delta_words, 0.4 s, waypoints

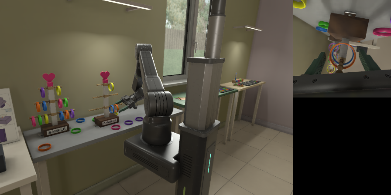R -204 425 1226, -78 35 -52, 62 26 -74, 76. Base. Camera 522, 1 27 96, 100 -3 0

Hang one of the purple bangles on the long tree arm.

R right 31 down 14 away 15 cw 6 tipright 7 B500500500
